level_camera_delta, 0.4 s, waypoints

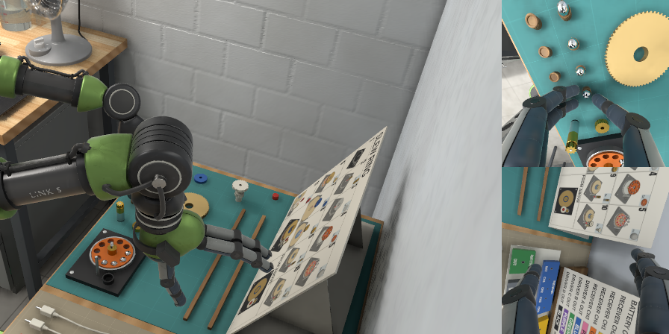R 23 620 512, 62 78 5, 78 -62 5, 126, tips 0 -75 146, 12 74 147, -12 74 147. L -138 833 886, 0 100 0, 78 0 -62, 18, tips 0 18 146, 12 -17 147, -12 -17 147. Camera 854, 7 62 78, 99 -11 0

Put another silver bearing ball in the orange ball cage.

R500500500i500500500m500500500 L500500500500500500486t500492500i500508500m500507500
